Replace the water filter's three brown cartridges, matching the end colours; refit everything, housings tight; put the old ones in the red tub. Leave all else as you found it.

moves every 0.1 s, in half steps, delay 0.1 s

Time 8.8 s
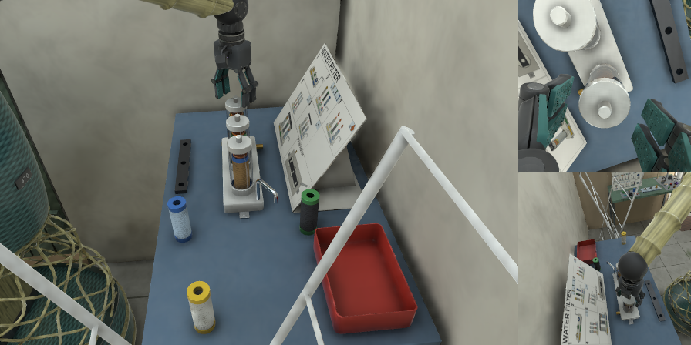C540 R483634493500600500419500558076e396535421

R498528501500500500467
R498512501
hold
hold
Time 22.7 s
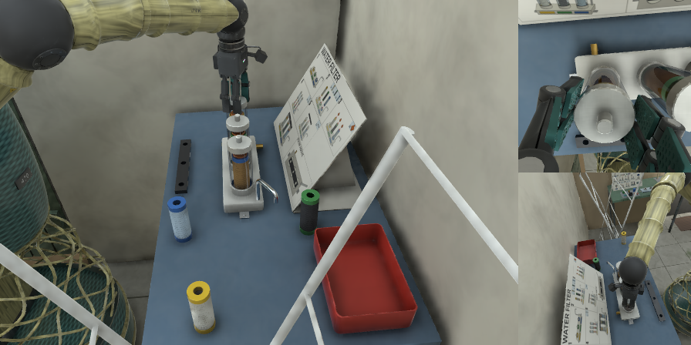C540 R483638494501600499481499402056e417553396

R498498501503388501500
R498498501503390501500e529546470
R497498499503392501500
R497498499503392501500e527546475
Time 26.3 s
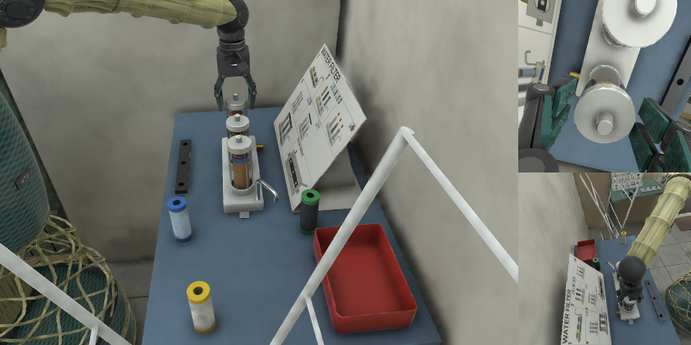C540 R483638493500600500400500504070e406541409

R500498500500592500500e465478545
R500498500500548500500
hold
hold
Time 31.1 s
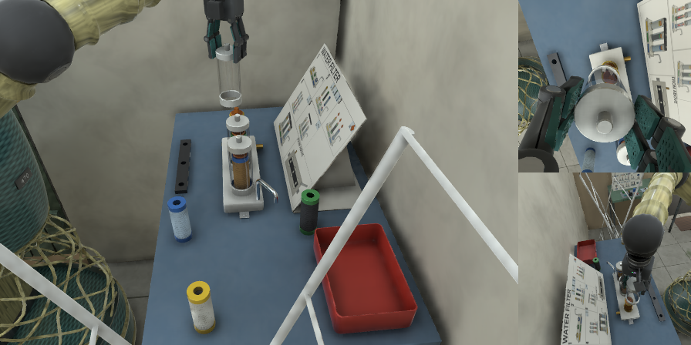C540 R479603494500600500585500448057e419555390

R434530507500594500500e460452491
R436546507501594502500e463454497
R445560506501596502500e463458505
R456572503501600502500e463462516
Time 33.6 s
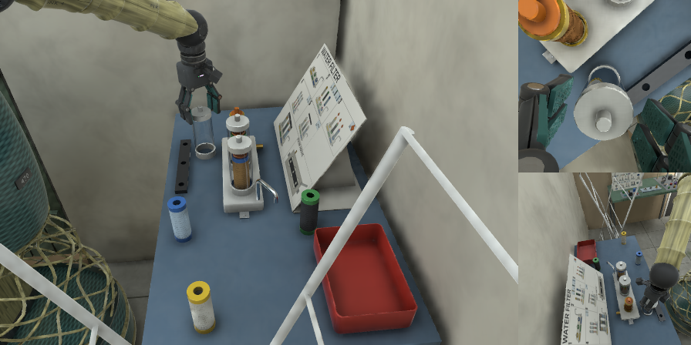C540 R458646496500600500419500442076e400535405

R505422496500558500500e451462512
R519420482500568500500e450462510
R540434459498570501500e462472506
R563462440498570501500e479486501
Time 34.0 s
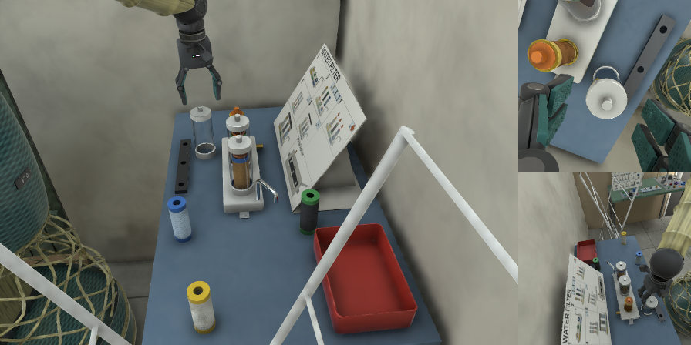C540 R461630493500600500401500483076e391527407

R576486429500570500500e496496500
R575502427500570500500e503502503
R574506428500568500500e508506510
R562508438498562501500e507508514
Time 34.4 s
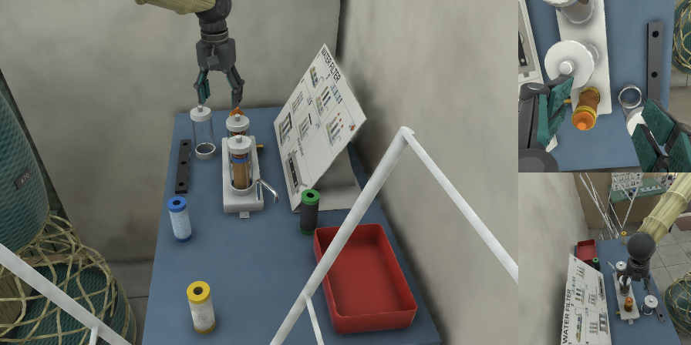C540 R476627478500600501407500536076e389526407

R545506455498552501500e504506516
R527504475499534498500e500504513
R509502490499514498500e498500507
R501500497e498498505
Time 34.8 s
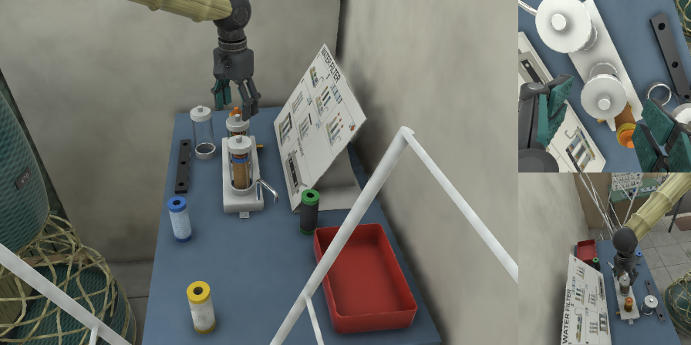C540 R485628470500600501423499564076e390528409

Re499498503
hold
R498512501
R499530503
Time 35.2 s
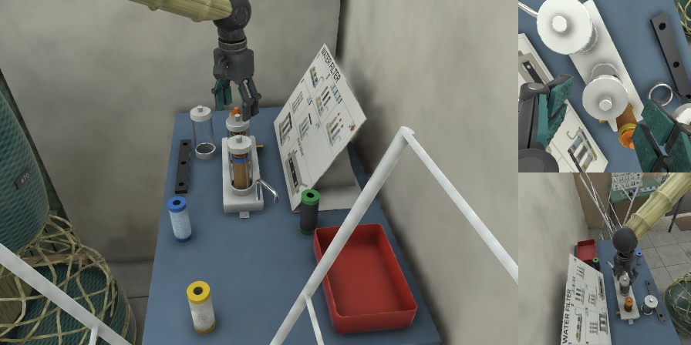C540 R485628469500600500423500564076e390527410

R499546503
R501550502e515514505
R500536500500500500467e513510501
R498516501e506504500
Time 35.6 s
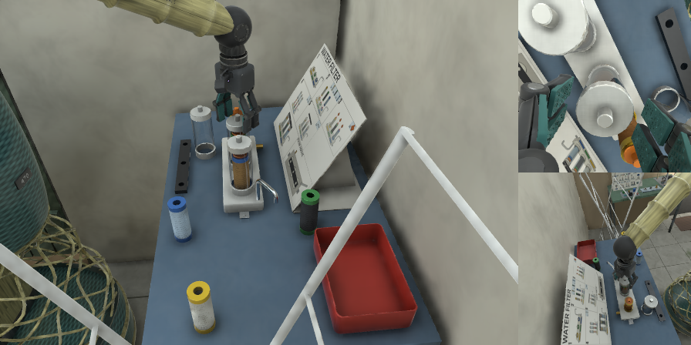C540 R485638470500600500423500564076e392530411

hold
hold
hold
hold
R500500500499476498500
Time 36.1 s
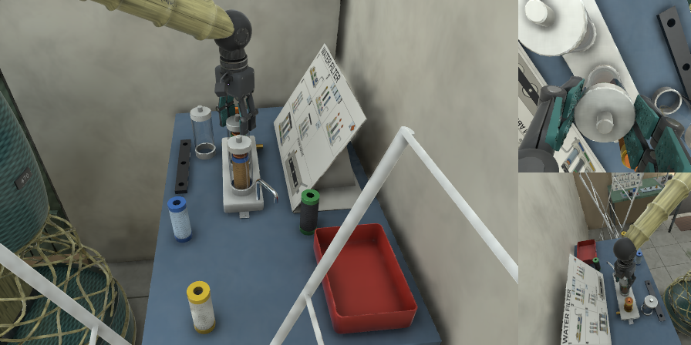C540 R485639470500600500423500564055e393530411

R500500500499430498500e525512452
R500500500499394498500
R500498500502382499500e540528423
R498498501502382499500e542534423
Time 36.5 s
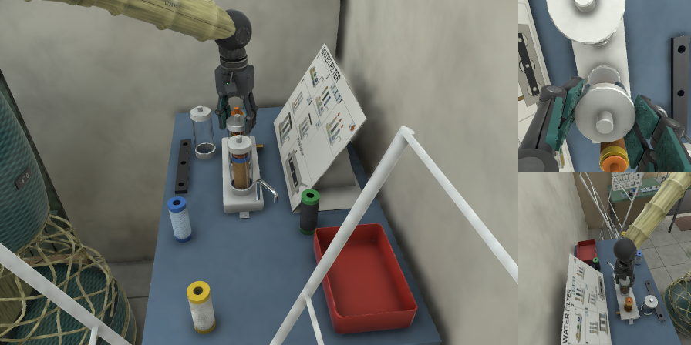C540 R485639470500600499403500525056e398532403

R498498501502384499500
R498498501502386499500e541540432
R498498501502386499500
R500498500503386501500e540546440
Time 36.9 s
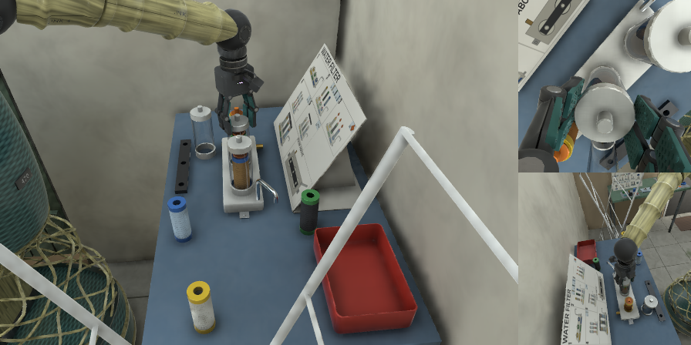C540 R485639470500600499419500441056e406540389

R498498501503386501500
R498498501503386501500e536550448
R498498501503384501500
R500498500503386501500e533550458
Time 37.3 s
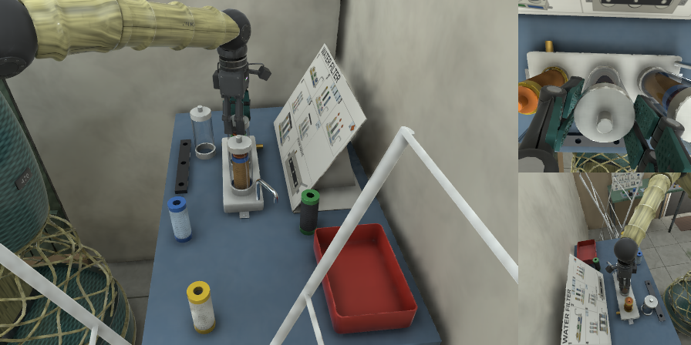C540 R485639470501600499492499400056e414550378

R500496500503388501500e532550460
R500496500503390501500
R500496500503390501500e525548469
R500496500503392501500
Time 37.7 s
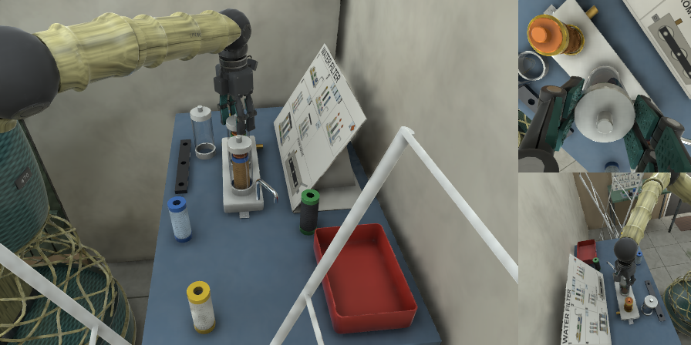C540 R485639470501600499569499428056e420559371

R500496500503392501500e523548476
R500496500501390502500
R500496500501390502500e521544482
R500496500501392502500
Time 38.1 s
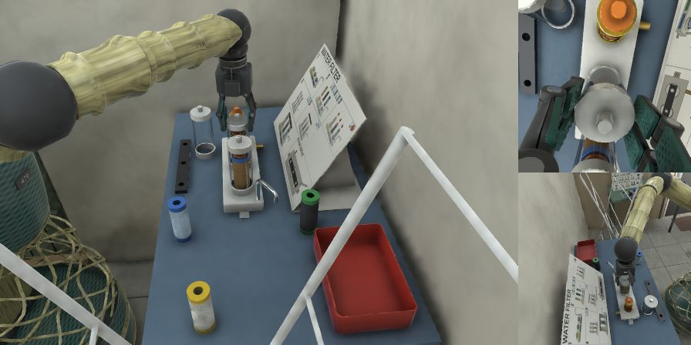C540 R485639470501600499600499502056e425569366

R500496500501394502500e519542487
R500496500500394500500
R499496498500394500500e514536491
R499496498500396500500
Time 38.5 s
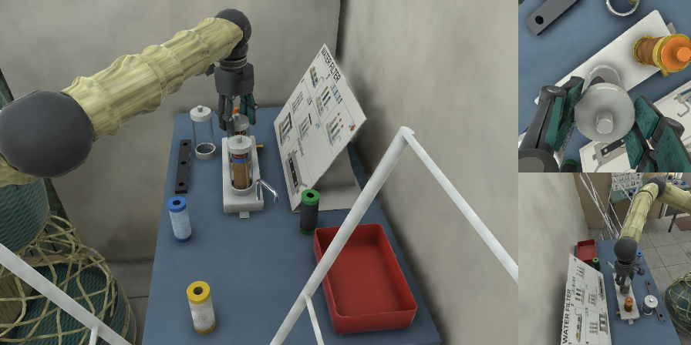C540 R485639470500600500568500574056e429577363

R500496500500396500500e512534493
R500496500500396500500
R500496500500396500500e511530496
R500496500500396500500
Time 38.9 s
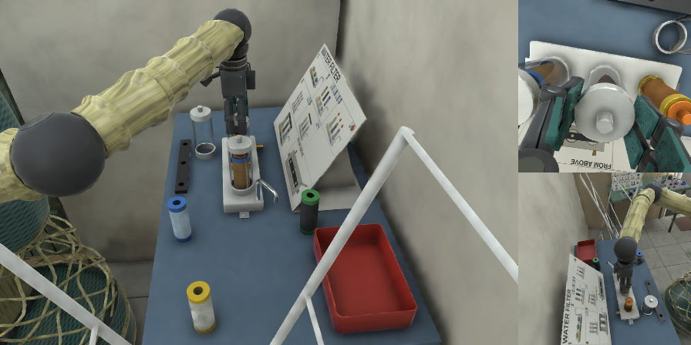C540 R485639470500600500495500600056e431584362

R500496500500402500500e509528497
R499496498500420500500
R499496498500434500500e506518498
R500496500500440500500e508526497
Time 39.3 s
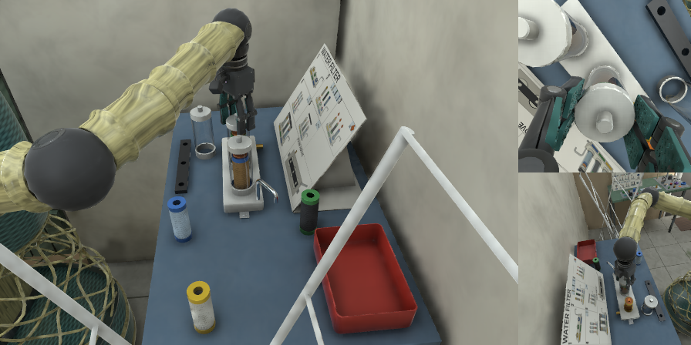C540 R485639470500600500432500573056e433590361

R500496500500454500500e512542498
R500496500502476499500
hold
hold
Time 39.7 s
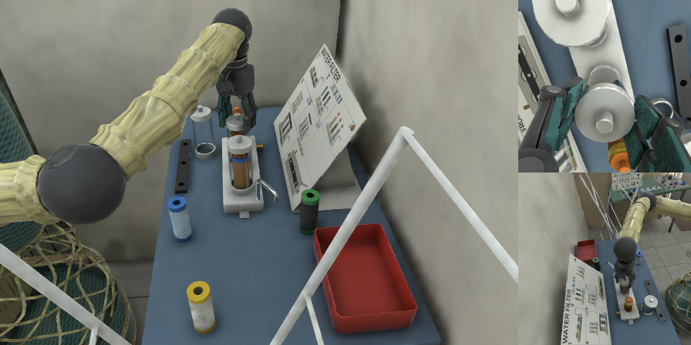C540 R485639470500600500412500547056e435597361

R500500500500500500500
hold
hold
hold
R500500500500500500500
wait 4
R500498500500504500514
R499496498500512500500
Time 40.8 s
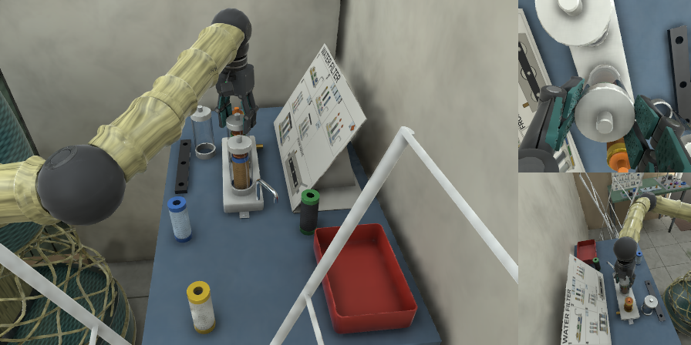C540 R485639470500600500411500545056e435597361

R499496498500548500500e496486500
R499498503500586500500e494480502
R499502503501602502500e494478502
R498502501501604502500e494478500
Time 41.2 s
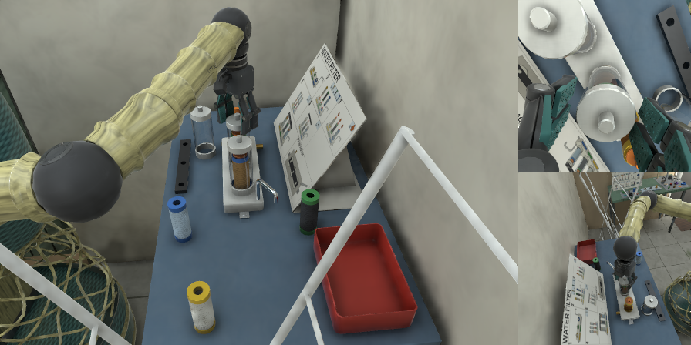C540 R485638470500600500432500573070e434594361

R500500500500604500500
R498498501500604500500e491470503
R499498503500604500500e492476503
R500500500501604502500
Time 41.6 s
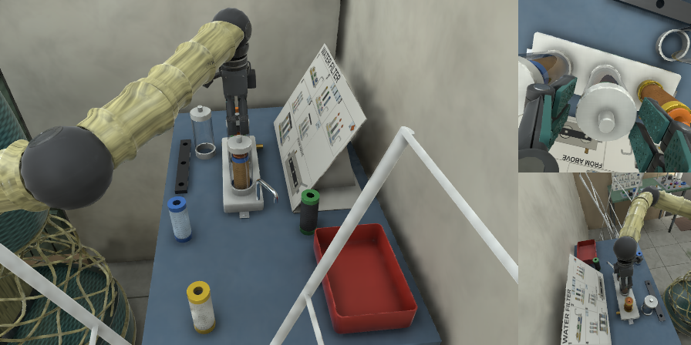C540 R485638470500600500503500600070e433588361

R500500500501604502500e491474503
R500498500500604500500
R500500500498604501500e488468507
R500498500500604500500
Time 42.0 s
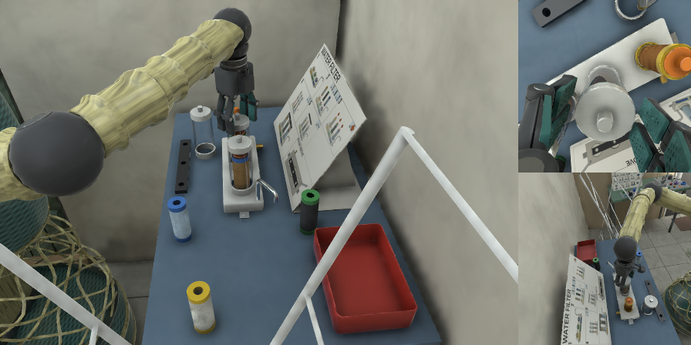C540 R485639470500600500573500568070e430582362

R498500501501604502500e488468507
R500498500501604502500e488470507
R500500500500604500500
R499498503500604500500e483462513
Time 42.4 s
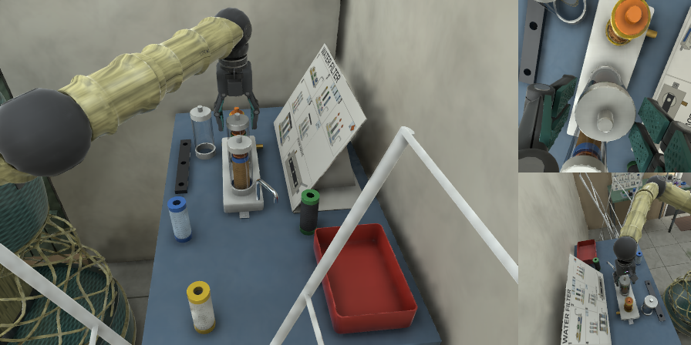C540 R485638470500600500600500496070e428575364

R498498501500606500500e484466514
R500500500501608502500
R500500500501610502500e479458518
R498498501498610501500e480460520
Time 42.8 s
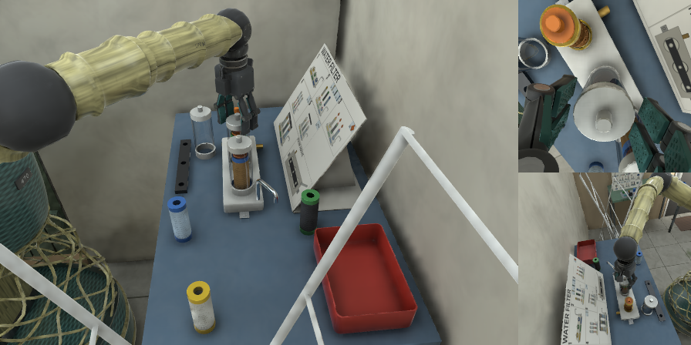C540 R485639470500600500567500426070e423566367

R500500500498608501500
R500500500500610500500e475456524
R498498501500612500500
R500498500501614502500e471456532
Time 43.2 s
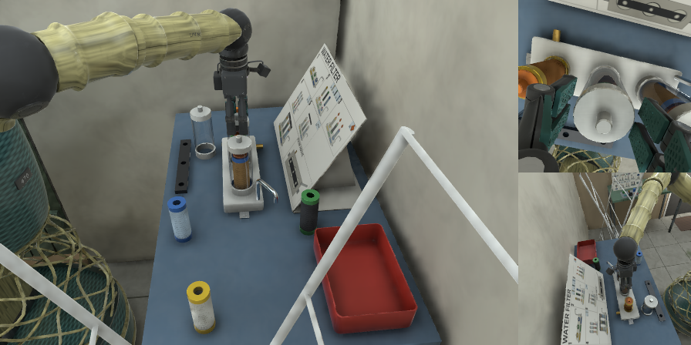C540 R485638470500600500490500400070e419557372

R501498502500614500500e470456535
R500500500500614500500
R498500501500614500500e465454545
R498498501500614500500
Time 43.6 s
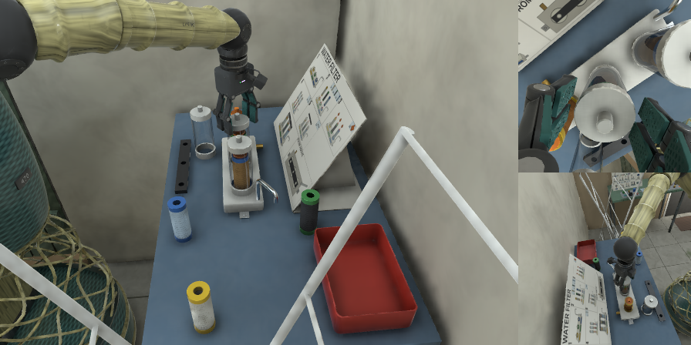C540 R485639470500600500418500443070e412547380

R500500500501614502500e464458552
R500498500499614503500e464462554
R500500500498614501500e463464561
R500500500500596500500
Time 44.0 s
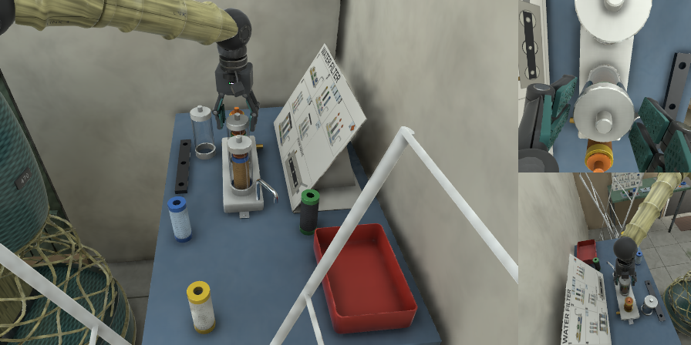C540 R485638470499600500403499525070e404538391

R500498500500552500500
hold
hold
hold
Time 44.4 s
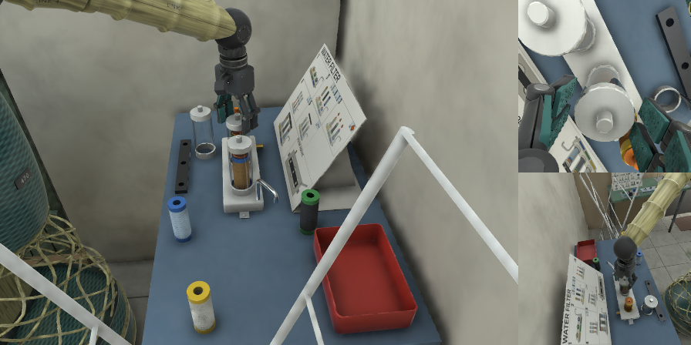C540 R485638470500600500424500565070e399534399

R498500501500498500473
R498500501500492500500e492494514
R500500500500462500500e497498503
R500500500499428498500
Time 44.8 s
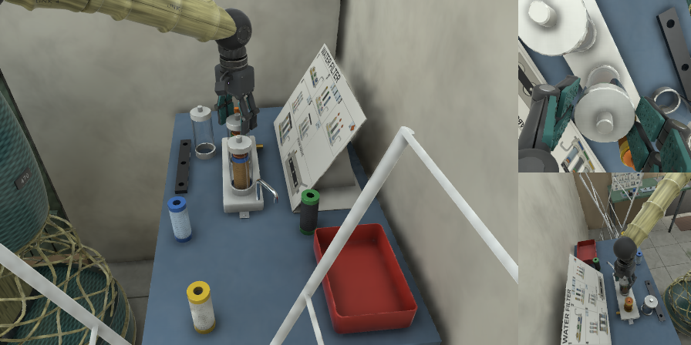C540 R485638470500600501422499563057e399533400

R500498500499408498500e529524451
R500498500502394499500
R498498501502384499500e540540436
R499498503502382499500e542544435
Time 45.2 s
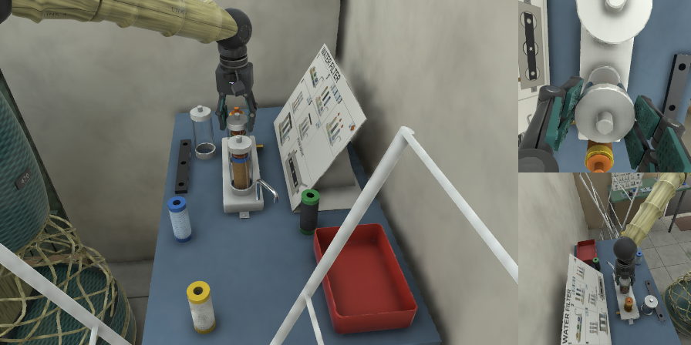C540 R485638470500600500400500503057e404538392

R498498501502382499500
R498498501502384499500e537548446
R498498501502386499500
R498498501503386501500e534550453
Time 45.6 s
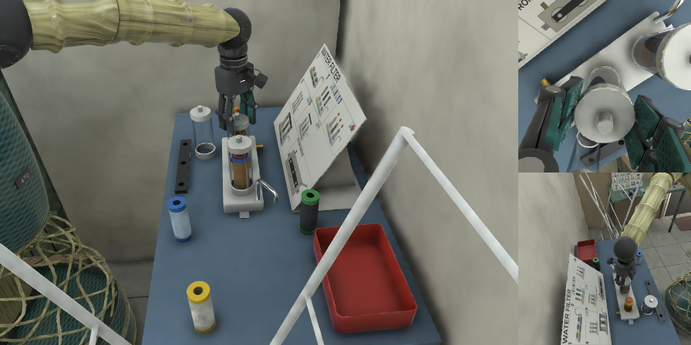C540 R485638470500600499434499425057e412547380

R498498501503386501500
R498498501503388501500e530552461
R498498501503388501500
R498498501503388501500e527550469
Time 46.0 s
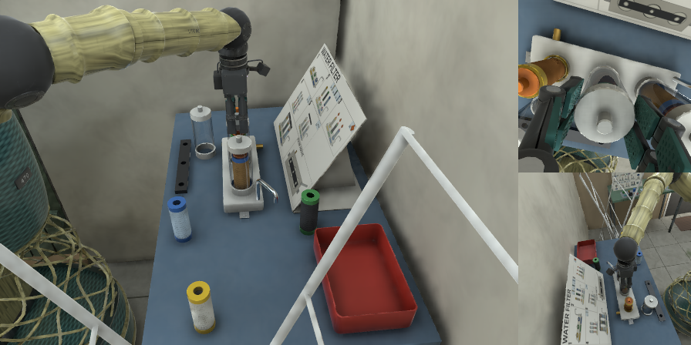C540 R485638470501600499514499401057e419557372

R498498501503390501500
R497498499503392501500e523546475
R497498499503392501500
R499498498503392501500e520544480
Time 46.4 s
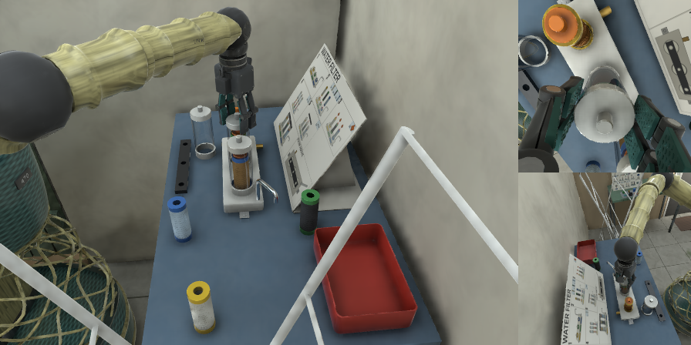C540 R485638470501600499582499443057e424567367

R500498500501392502500e522546483
R500498500501392502500e519544487
R500498500501392502500e517542489
R500498500500394500500
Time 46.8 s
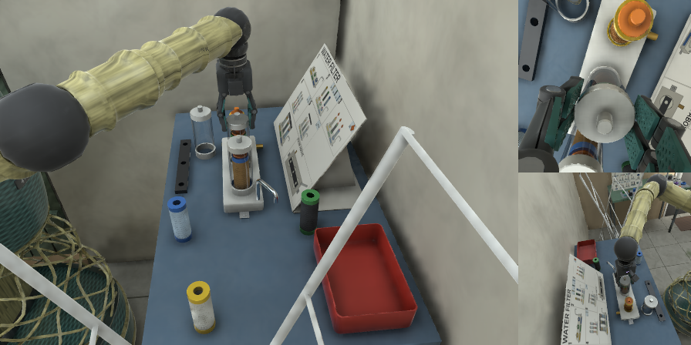C540 R485638470501600500598499521057e428575364

R499498498500396500500e514534493
R500498500500396500500
R500498500500396500500e513534495
R500498500500396500500
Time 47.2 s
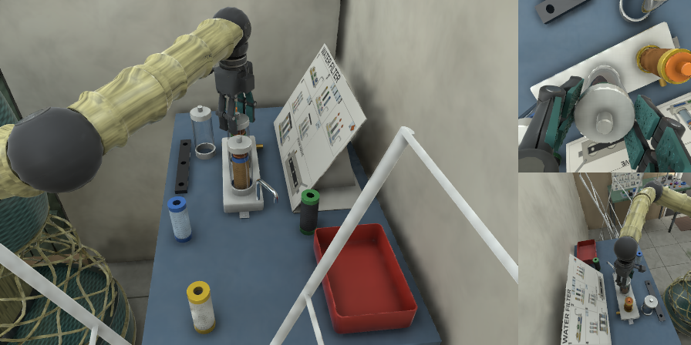C540 R485638470500600500554500584057e431583362

R500498500500396500500e509530497
R500498500500396500500
R500498500500396500500e510530498
R500498500502396499500
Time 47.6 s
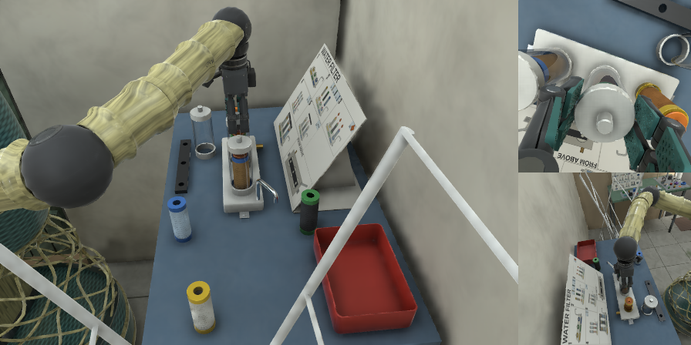C540 R485638470500600500478500598057e433589361

R500498500502404499500e508524499
R500498500502440499500
R501498502500484500513
R501498502500538500500e498494501
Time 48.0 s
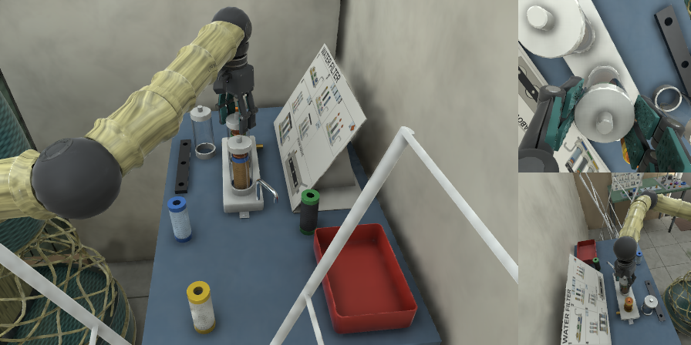C540 R485638470500600500424500565057e435594361

R500500500500582500500
R498500501500600500500e491476499
R498498501500604500500
R499500503500604500500e490472502
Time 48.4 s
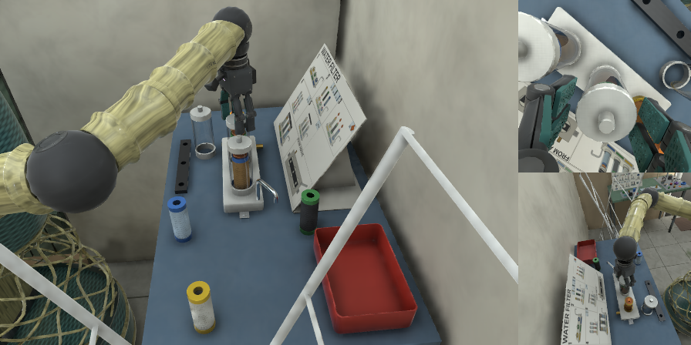C540 R485638470500600500463500593070e433591361

R500500500500602500500e492476501
R498500501501602502500
R500498500500604500500e488470502
R500498500500604500500
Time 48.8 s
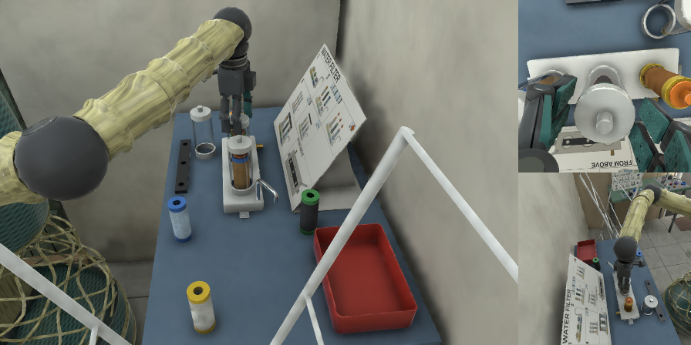C540 R485638470500600500539500592070e431584362

R500500500500602500500e487468505
R500498500500602500500e488470507
R500498500500604500500
R500498500501606502500e485464510
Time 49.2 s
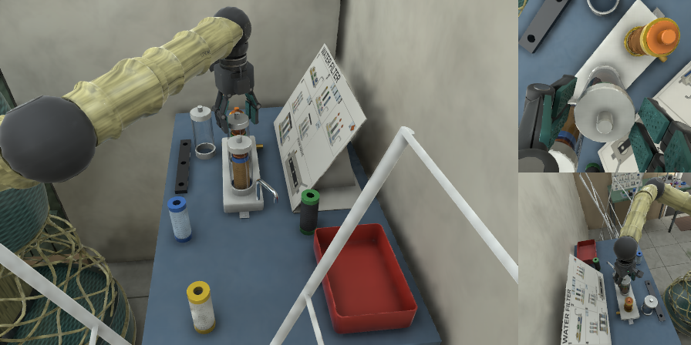C540 R485638470500600500592500538070e429578363

R498498501501608502500e485464510
R500500500500608500500e483462513
R500500500500608500500e482460515
R498500501501608502500e481460518
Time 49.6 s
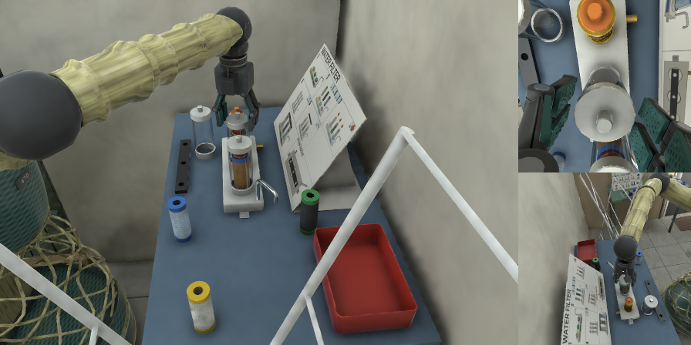C540 R485638470500600500591500459070e425569366

R498500501501608502500e480460520
R500498500498608501500e478458521
R500498500498608501500
R501498502500608500500e474456527
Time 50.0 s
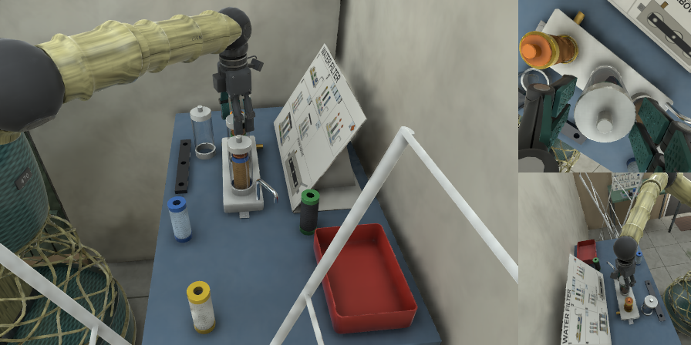C540 R485638470500600500533500406070e421560370

R500498500500612500500
R500498500500614500500e469456533
R498498501500612500500
R498500501501614502500e468456542
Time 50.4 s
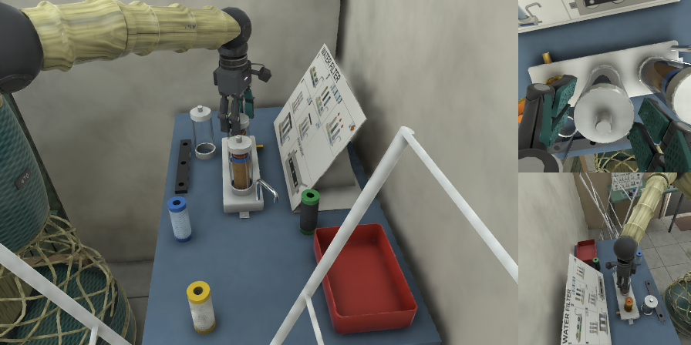C540 R485638470500600500452500413070e414550377

R500500500501616502500e466456547
R500500500498618501500e464456552
R500498500498618501500
R500498500500618500500e457458563
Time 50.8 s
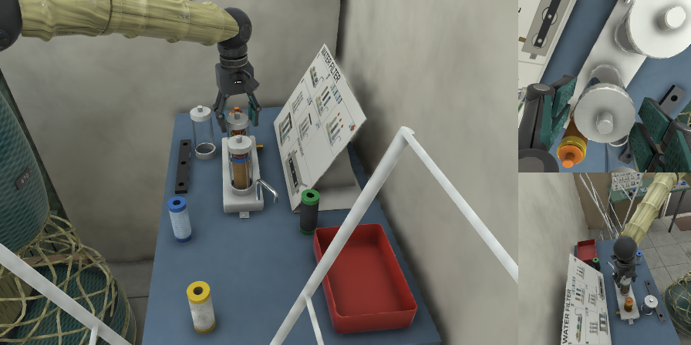C540 R485638470500600500402500481070e407541387

R500498500500620500500e458464565
R500500500498592501500
R500498500500544500500
R500500500
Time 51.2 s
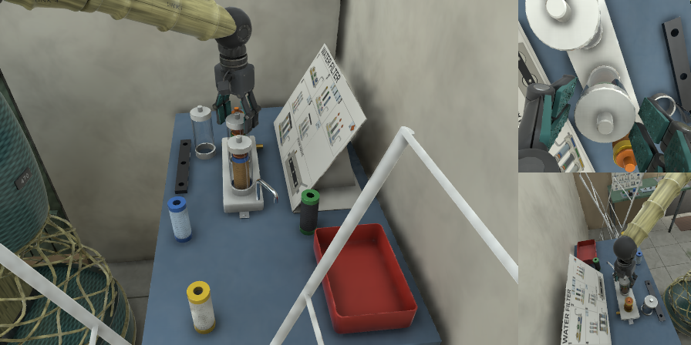C540 R485638470500600500419500559070e399533400

hold
hold
R499500503498498501473
R498500501498492501500e494494513
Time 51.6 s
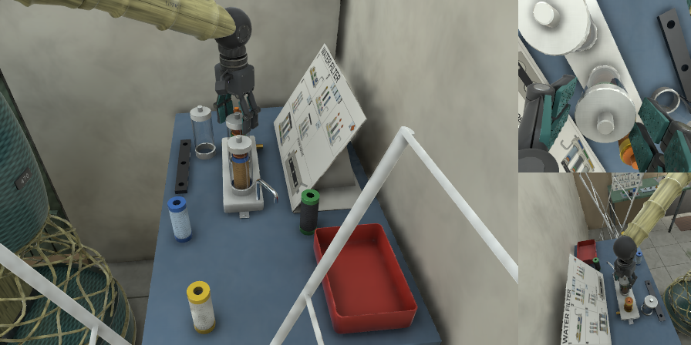C540 R485638470500600501422500563070e398533401

R500500500500462500500e498498501
R498498501501428497500
R500500500502410499500e528522449
R502500499500398500500e539532439
